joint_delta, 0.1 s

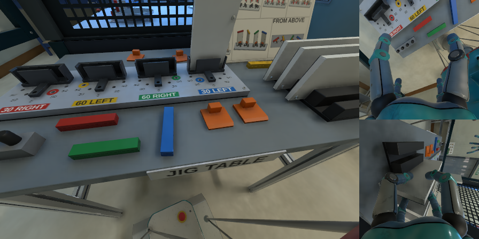R joints -28 85 -1 69 158 -95 -79, 231 -567 86, 20 89 -42, 75 14 65, 37, tips 0 -25 123, 26 0 123, 0 25 123, -26 0 123. L joints 103 58 -63 117 -64 98 -5, 346 149 306, 0 0 -100, 0 -100 0, 126, tips 0 73 123, 73 0 123, 0 -73 123, -73 0 123. Torso joints 417. Base. Head -21 49. Camera 150 -28 202, 62 -24 -75, -36 -93 0

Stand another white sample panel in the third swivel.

R500500500500500500500490t500505500i495500500m500494500r505500500 B500500500
